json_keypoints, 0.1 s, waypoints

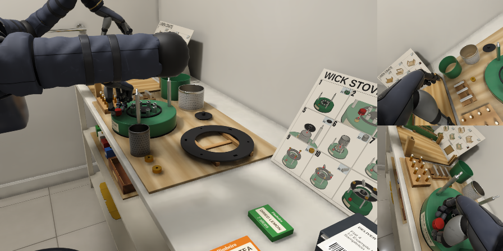R 400 86 82, -3 -1 -100, 79 61 -3, 29, tips 14 25 124, 24 68 125, 6 68 125, -10 41 60, -21 39 55. L 496 312 263, 0 0 -100, -100 0 0, 96, tips 15 12 123, 21 -106 124, 4 -106 125, -13 -107 122, -28 -104 102. Base. Camera 103 -832 479, 49 76 -43, 85 -53 2
{"right": {"points": [404.0, 86.4, 201.9, 380.8, 70.9, 82.7, 419.4, 100.4, 81.2], "thumb": [13.9, 24.6, 124.4], "index": [23.9, 67.9, 124.9], "middle": [6.1, 68.5, 125.2], "ring": [-9.8, 41.2, 60.1], "little": [-21.3, 39.3, 54.6]}, "left": {"points": [496.5, 311.8, 383.4, 438.4, 311.6, 263.5, 554.4, 311.6, 263.4], "thumb": [15.1, 12.0, 123.1], "index": [21.1, -105.7, 124.2], "middle": [4.0, -106.2, 125.3], "ring": [-12.5, -106.9, 121.5], "little": [-28.1, -104.4, 102.2]}, "base": [0.0, 0.0, 0.000]}

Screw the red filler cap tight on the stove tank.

{"right": {"points": [404.1, 87.6, 202.1, 391.4, 62.5, 82.9, 409.4, 107.6, 81.4], "thumb": [14.0, 24.3, 124.4], "index": [23.9, 67.1, 124.9], "middle": [6.6, 68.8, 125.2], "ring": [-9.8, 41.0, 61.9], "little": [-21.3, 39.3, 58.2]}, "left": {"points": [496.3, 311.7, 383.6, 438.2, 311.6, 263.6, 554.2, 311.7, 263.5]}, "base": [0.4, 0.0, 0.000]}
